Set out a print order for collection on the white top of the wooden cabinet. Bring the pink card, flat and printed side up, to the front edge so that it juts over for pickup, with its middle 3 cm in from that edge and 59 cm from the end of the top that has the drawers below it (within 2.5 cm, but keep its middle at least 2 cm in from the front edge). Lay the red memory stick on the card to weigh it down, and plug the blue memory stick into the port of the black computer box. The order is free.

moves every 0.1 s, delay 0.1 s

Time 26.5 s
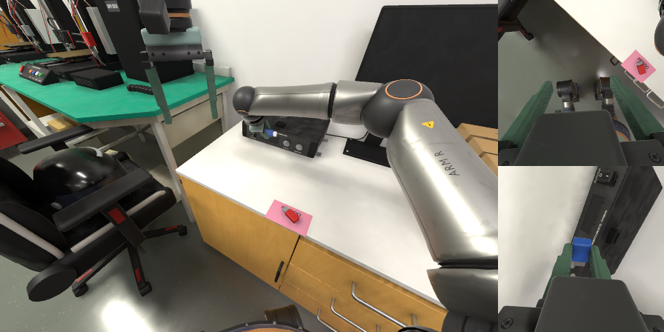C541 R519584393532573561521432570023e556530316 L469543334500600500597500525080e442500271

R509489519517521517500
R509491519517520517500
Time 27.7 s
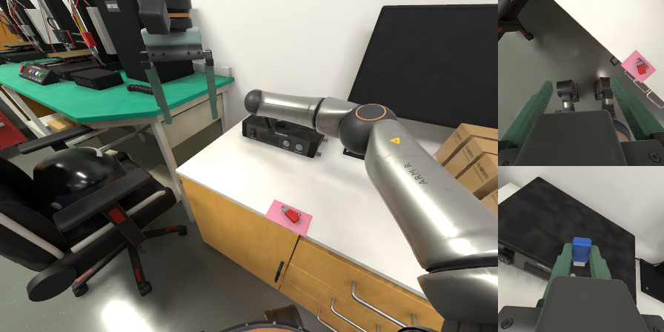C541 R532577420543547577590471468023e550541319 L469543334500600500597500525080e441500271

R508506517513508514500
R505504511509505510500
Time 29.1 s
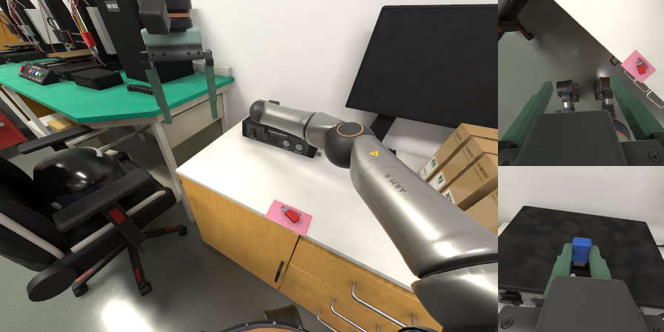C541 R537583427545540580587500451023e547548319 L469543334500600500597500525080e441500271

R500506500
R500505500
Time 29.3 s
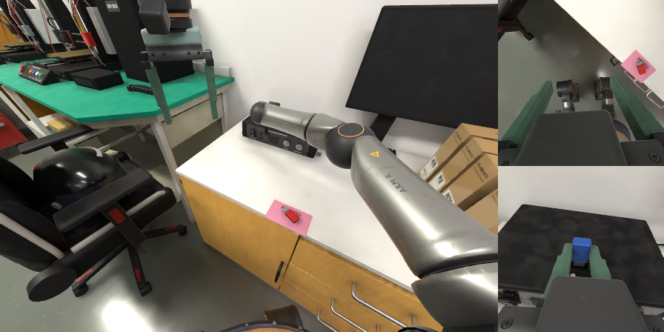C541 R538583427545541580587500451023e547549319 L469543334500600500597500525080e441500271

R500505500
R500505500
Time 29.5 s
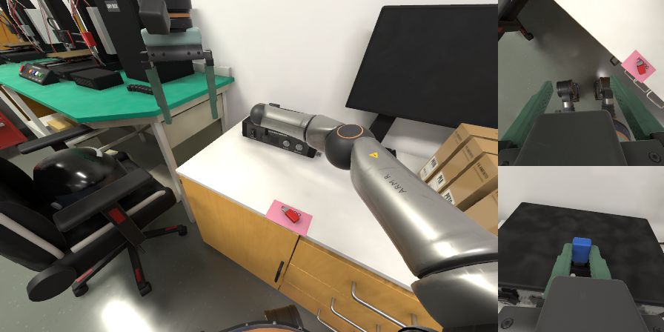C541 R538585427545541580587500451023e547549319 L469543334500600500597500525080e441500271

R500506500
R499505500
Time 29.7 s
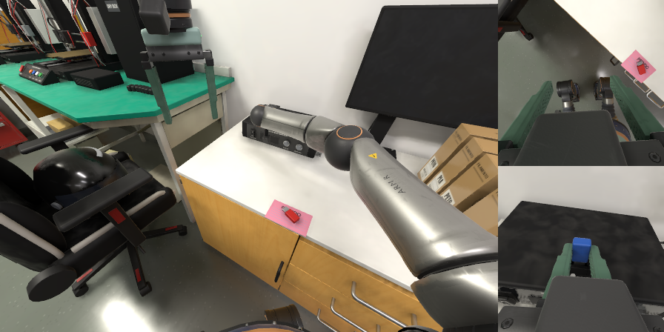C541 R538586427545540580587500451023e547550319 L469543334500600500597500525080e441500271

R499505500
R500505500
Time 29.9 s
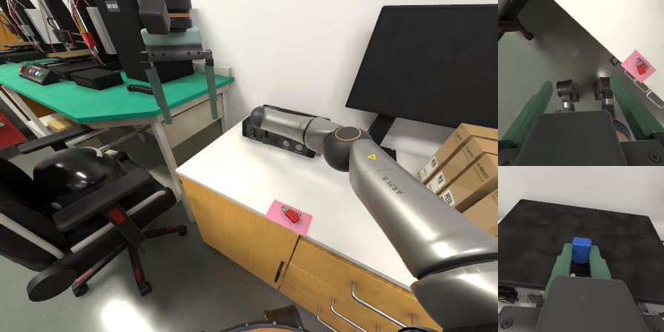C541 R538587427545540580587500451023e547551319 L469543334500600500597500525080e441500271

R500507500
R500510500
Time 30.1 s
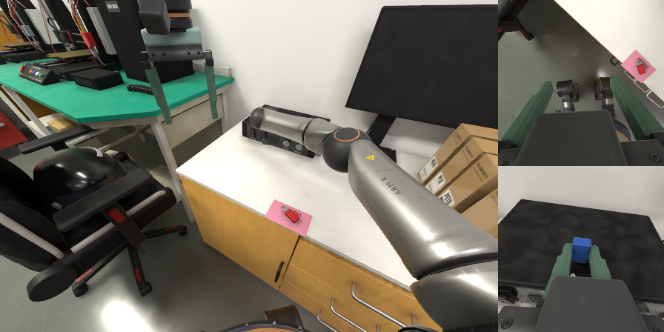C541 R538587427545540580587500451023e547551319 L469543334500600500597500525080e442500271

R500501500
hold
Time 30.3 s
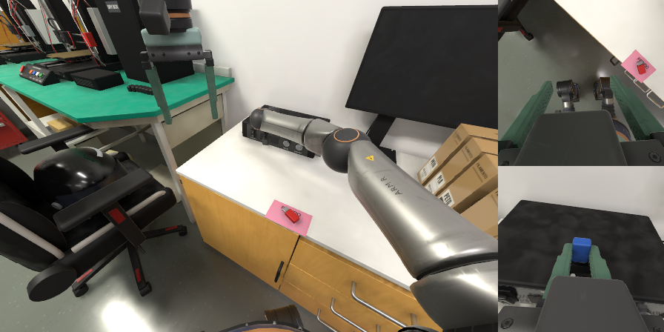C541 R538587427545539580587500451023e547551319 L469543334500600500597500525080e442500271

hold
hold
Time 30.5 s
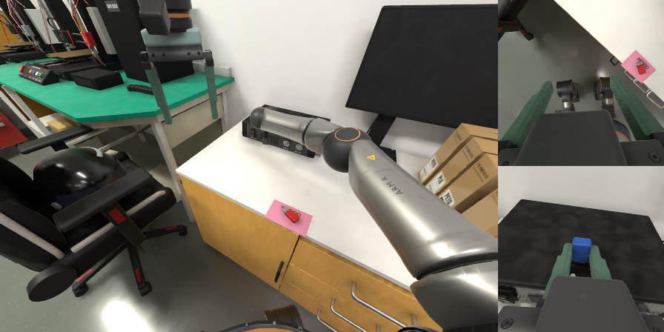C541 R538587427545540580587500451023e547551319 L469543334500600500597500525080e441500271

R500501500500500500500
hold
R500501500500500500523
hold
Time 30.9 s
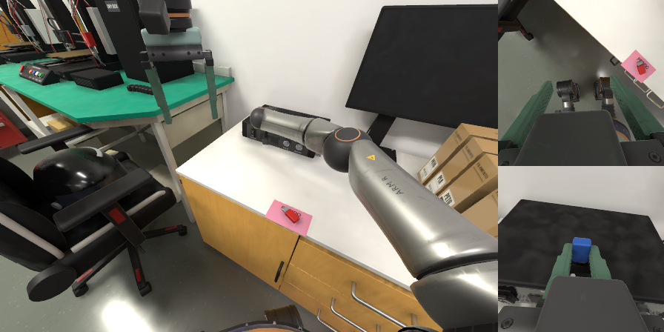C541 R538587427545540580587500451023e547551319 L469543334500600500597500525080e441500271

hold
hold
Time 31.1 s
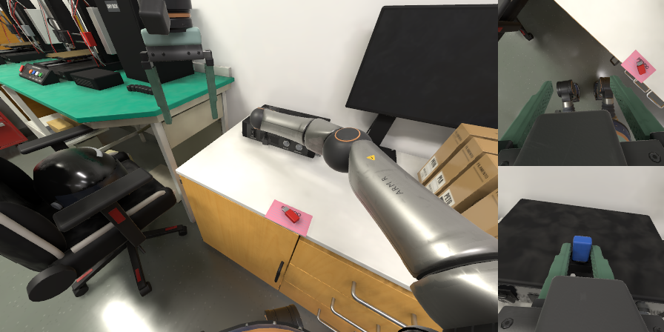C541 R538587427545540580587500451032e547551319 L469543334500600500597500525080e441500271

hold
hold
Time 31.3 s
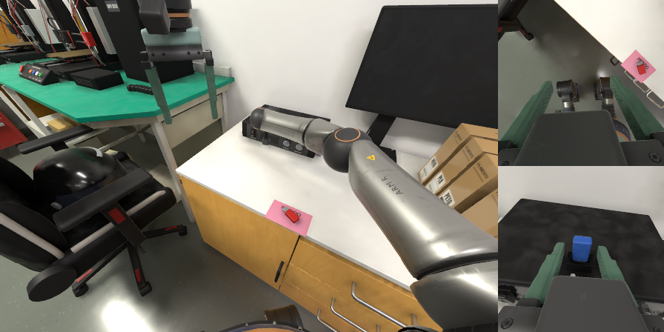C541 R538587427545540580587500451046e547551319 L469543334500600500597500525080e441500271

R500499499
R497496494
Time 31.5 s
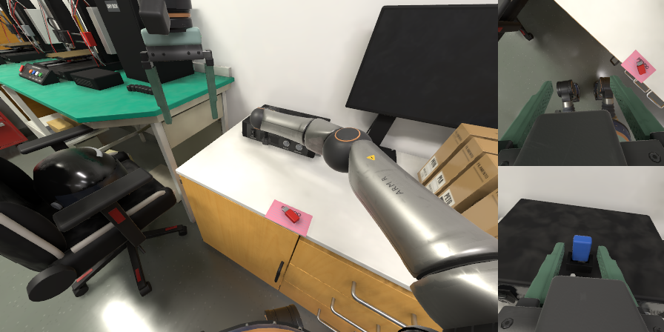C541 R538587427545540580587500451046e547551319 L469543334500600500597500525080e441500271

R494491489
R490484481
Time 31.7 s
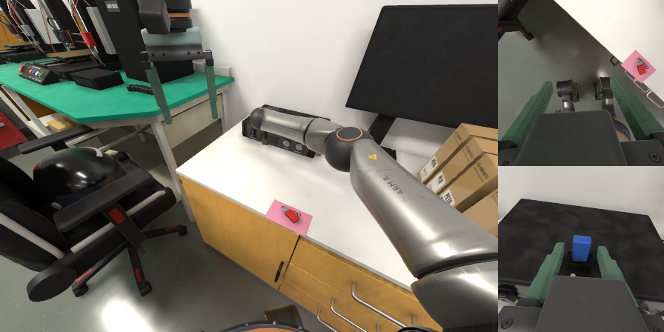C541 R537587426545540580587500451046e548550319 L469543334500600500597500525080e441500271

R487477474
R485469470
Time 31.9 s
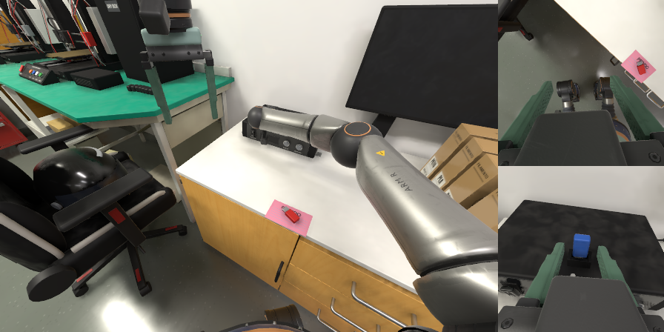C541 R535583422545540580587500451046e551547319 L469543334500600500597500525080e441500271

R485466471
R489472477e505479497
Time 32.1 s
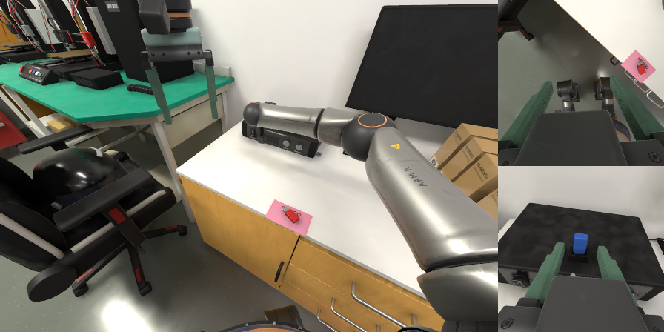C541 R531577416544540580587500452046e555543319 L469543334500600500597500525080e441500271

R493481485
R497491493
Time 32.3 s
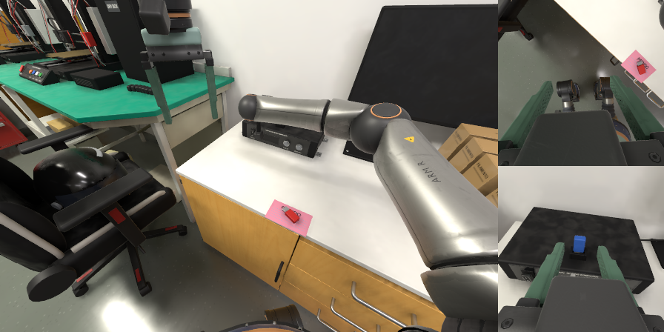C541 R528570410544540580588500452046e557537318 L469543334500600500597500525080e441500271

hold
hold
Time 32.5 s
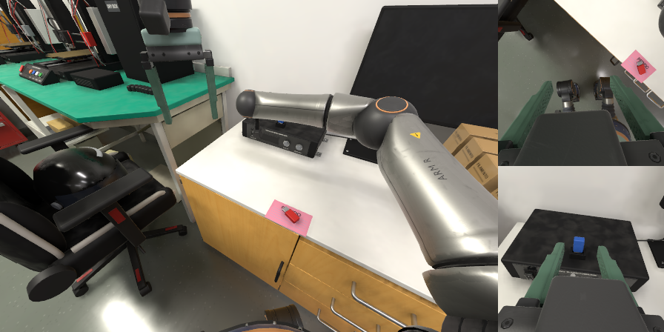C541 R528568409544540580587500451046e557536318 L469543334500600500597500525080e441500271

hold
hold
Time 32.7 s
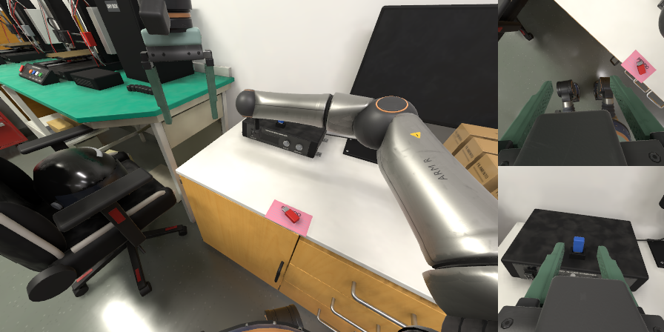C541 R528568409545540580587500451046e557536318 L469543334500600500597500525080e441500271

hold
hold
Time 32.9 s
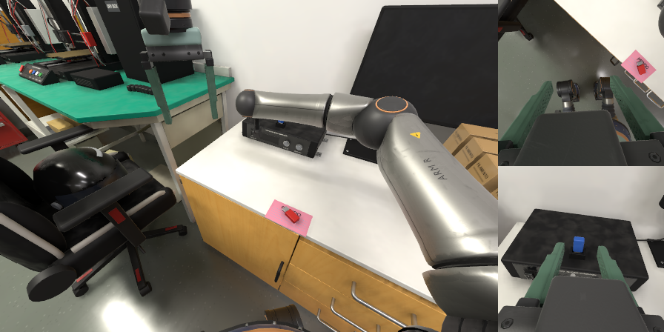C541 R528568409545540580587500451046e556536318 L469543334500600500597500525080e441500271

hold
hold
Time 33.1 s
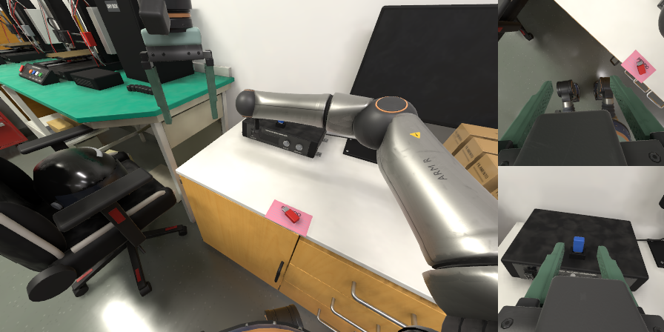C541 R528568409545540580587500451046e556536318 L469543334500600500597500525080e441500271

hold
hold
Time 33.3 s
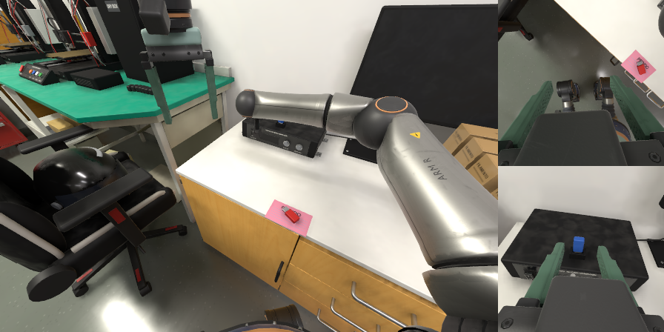C541 R528568409545540580587500451046e556536318 L469543334500600500597500525080e441500271

done
